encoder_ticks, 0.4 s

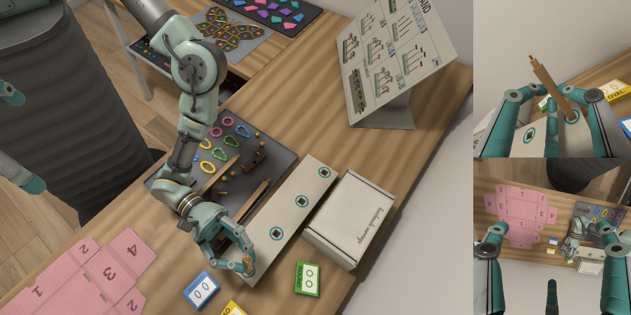R joints 106 10 -84 92 -116 122 132, 453 22 436, 0 0 -100, 0 100 0, 142, tips 0 -82 147, 71 41 147, -71 41 147. L joints 59 22 -125 72 9 -107 -96, 641 248 99, 96 29 -1, 29 -96 -1, 17, tips 0 18 147, 13 -8 145, -14 -8 146. Torso joints 495. Base. Camera 742 191 690, -46 23 -86, 50 87 -3
3258,2157,1097,3090,732,3435,3551,142,0,-82,147,71,41,147,-71,41,147,2718,2296,623,2866,2151,830,953,17,0,18,147,13,-8,145,-14,-8,146,495,0,0,2048

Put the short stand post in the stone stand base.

3258,2157,1097,3090,732,3435,3551,142,0,-82,147,71,41,147,-71,41,147,2703,2282,619,2830,2144,846,962,2,0,13,144,12,-5,144,-12,-4,145,495,0,0,2048
